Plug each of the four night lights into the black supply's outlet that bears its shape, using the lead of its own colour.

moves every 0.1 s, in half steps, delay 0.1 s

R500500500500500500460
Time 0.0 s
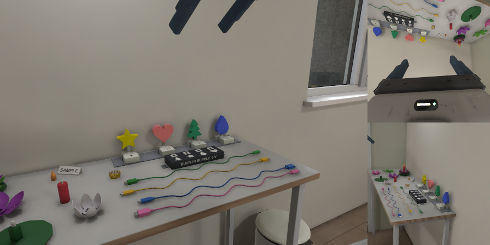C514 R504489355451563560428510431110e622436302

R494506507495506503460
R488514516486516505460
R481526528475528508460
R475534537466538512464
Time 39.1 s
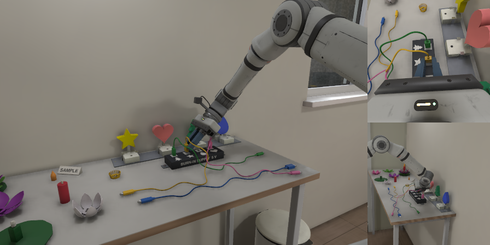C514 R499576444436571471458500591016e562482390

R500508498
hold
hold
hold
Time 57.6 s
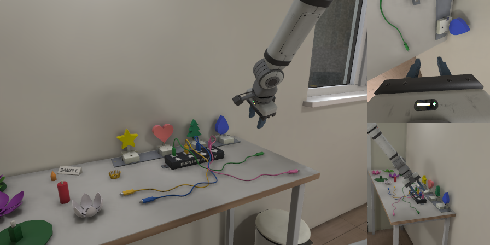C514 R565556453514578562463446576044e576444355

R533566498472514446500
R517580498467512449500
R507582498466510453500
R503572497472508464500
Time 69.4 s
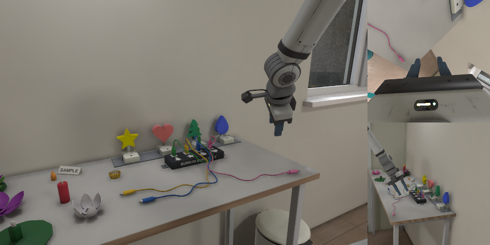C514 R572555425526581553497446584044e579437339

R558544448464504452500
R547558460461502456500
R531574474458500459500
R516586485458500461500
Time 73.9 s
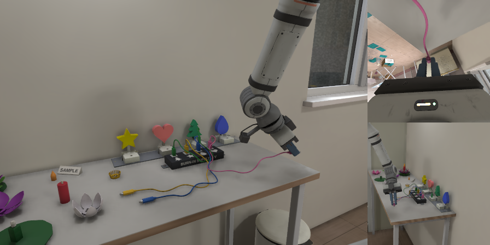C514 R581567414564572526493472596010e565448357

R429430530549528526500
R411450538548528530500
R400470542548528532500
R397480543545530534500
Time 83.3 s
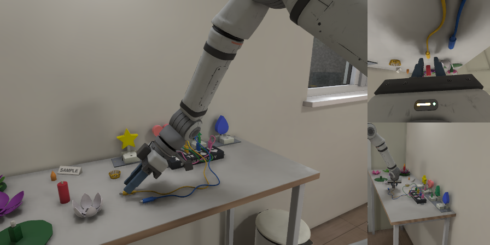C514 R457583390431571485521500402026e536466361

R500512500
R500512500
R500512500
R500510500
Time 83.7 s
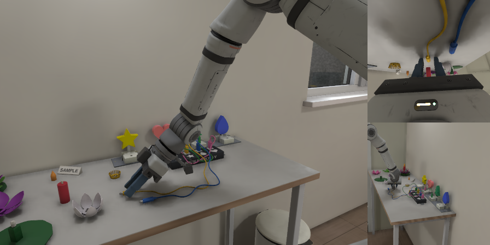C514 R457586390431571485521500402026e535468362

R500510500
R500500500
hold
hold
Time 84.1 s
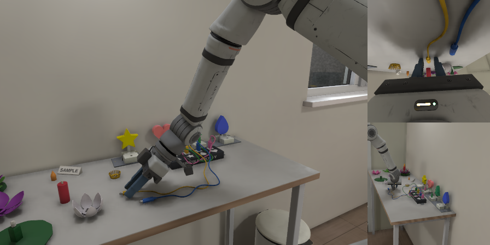C514 R457586390431571485521500402026e535468362

hold
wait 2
R500500500500500500474
hold
hold
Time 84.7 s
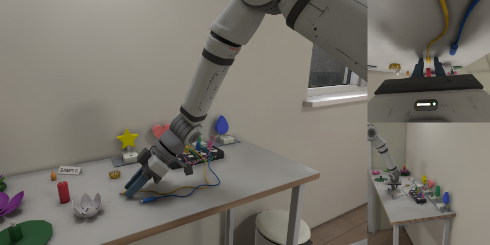C514 R457586390431571485521500402024e535468362

hold
hold
hold
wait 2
R500474498503494503500
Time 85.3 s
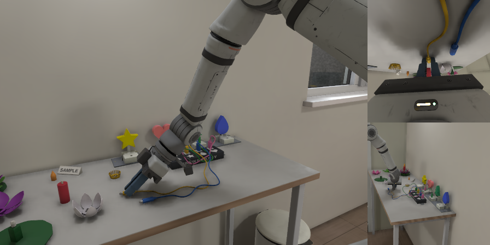C514 R457586390431571485521500402010e535468362

R500444498507488504500
R502412500512474503500
R502398500517462498500
R502400509522456493500
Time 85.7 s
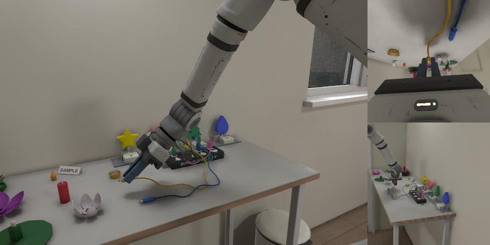C514 R457574390432571481533507406010e539463359

R500410518526456488500
R499428537529458482500
R500446551532462477500
R499466564536468472500
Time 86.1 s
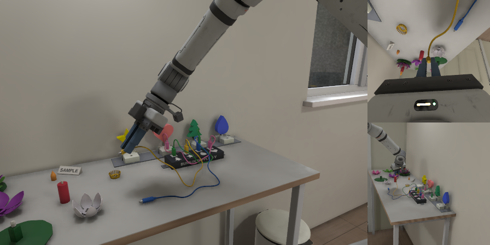C514 R457556396446581476561518423010e543457355

R499478572539472466500
R498490576540476462500
R500496578542480461500
R498502578543486459500
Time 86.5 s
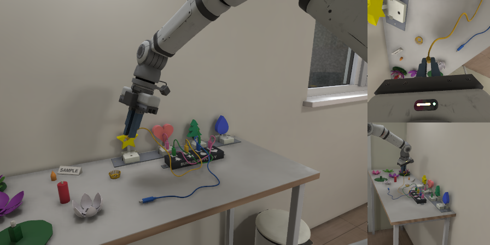C514 R457552410471595492579519442010e538461356

R498506576545490457500
R496510575547494458500
R494514577549496460500
R490524576548498462500
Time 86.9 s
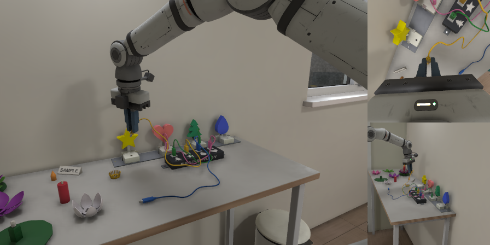C514 R456553424496598518587512452010e528471358

R485538570548498462500
R478560558550498463500
R471574542548498464500
R474572525535498473500
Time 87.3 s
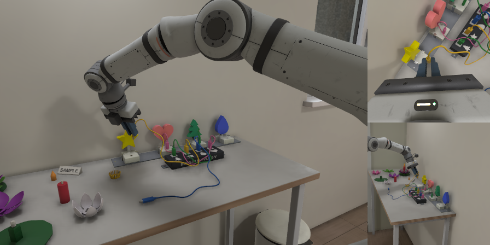C514 R453561440523582553590503456010e516489359

R481556512522496485500
R491530504
R496512501504498499500
hold
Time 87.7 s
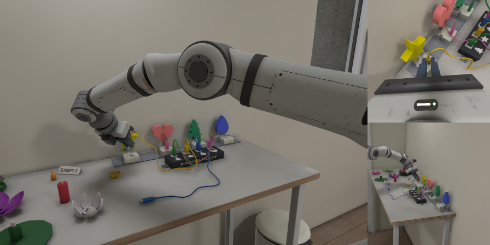C514 R449571443530571564591500458010e508505358

hold
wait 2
R500506500
R500514502
R499518504
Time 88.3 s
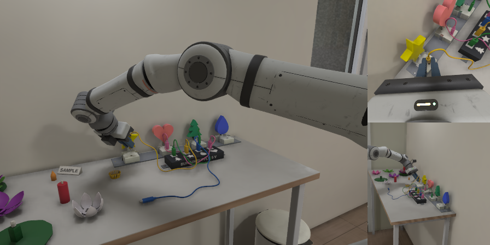C514 R449571443530571564591501458010e508506358

R499516504
R500514502
R500512500
R500510500
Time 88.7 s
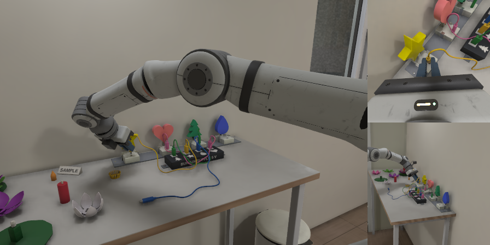C514 R449574444530571564591500458010e507509359

R500508498
R500508500
R500508500
R500508500
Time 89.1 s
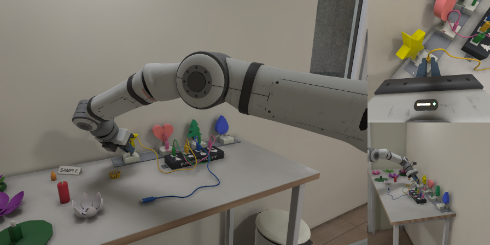C514 R449576444530570565591501458010e507510359

hold
hold
R500512500
R500514500
R500518500
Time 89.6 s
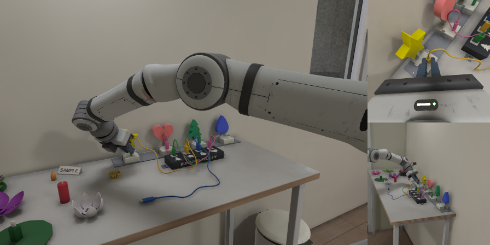C514 R449577443530570565591501458010e507510359

R500520500
R500522500
R500524500
R500522500
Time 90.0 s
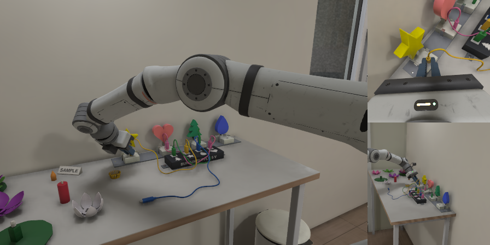C514 R449578443530570565591501458010e507511359

R500524500
R500526500
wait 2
R500516500
R500508500
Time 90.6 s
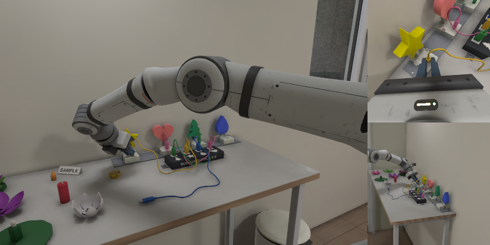C514 R449578443530569566591501458010e507512359

R500502498
R500496498
R500494498
hold
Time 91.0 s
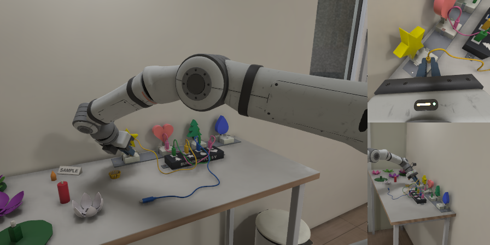C514 R449578443530570565591501458010e507510359

hold
hold
R500496498500502500534
R500498498
hold
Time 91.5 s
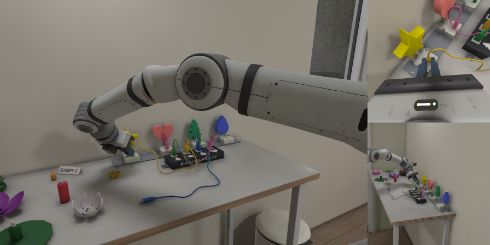C514 R449578443530571564590500457010e507511359

R499498496
R492484484500496498500
R485460468498494501500
R481428458487494513500
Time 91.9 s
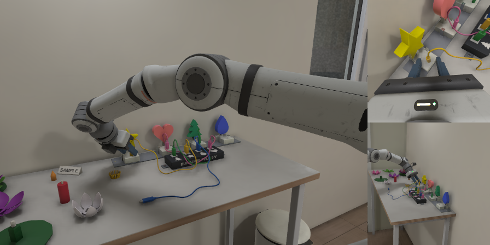C514 R448577442530571564591500458042e507510358

R485408459472496524500
R502408457460496529500
R517424446451498532500
R530450433447498531500
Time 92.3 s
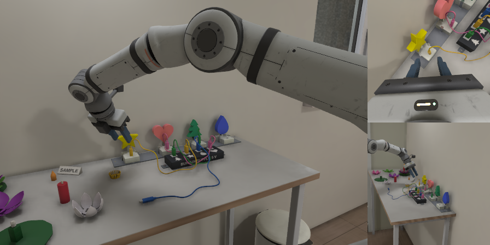C514 R445563435519581555592505460044e513491356

R539472425445498530500
R542488420445500530500
R540492419447504533500
R539498421448508535500
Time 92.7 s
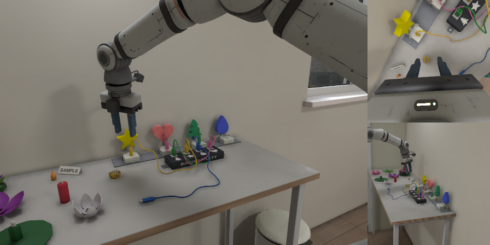C514 R453553419497598518590511458044e526471355

R539500421450514535500
R541504421452518536500
R541506421454522536500
R541514421457528535500
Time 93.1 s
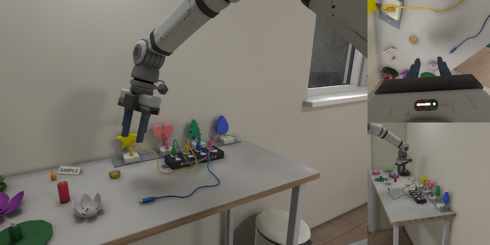C514 R461553402472595486582516446044e540459354

R541522421460532529500
R538542427461536524500
R533562438465540518500
R521588462468542513500
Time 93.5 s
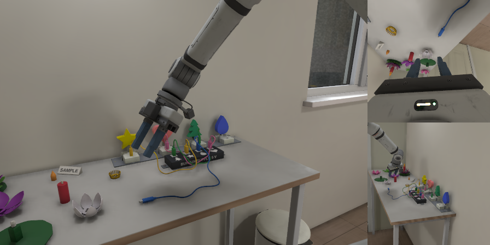C514 R468557388450582471567516428044e549452352

R511602480474540506500
R503592495483532502500
R500564500490522500500
R500532500
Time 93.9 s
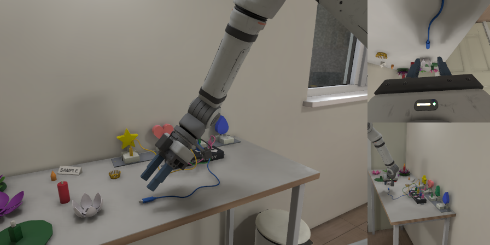C514 R472577381435571473541502409044e545458358

R500512500498504500500
hold
hold
hold
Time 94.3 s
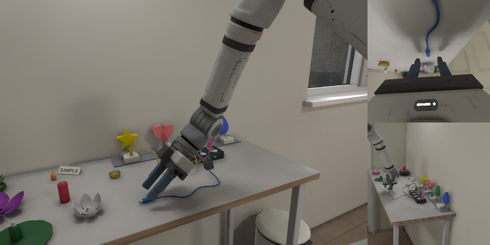C514 R473581381434571474536500407044e543460360

hold
R498500500500500500482
R498506500
R496510499
R498512500
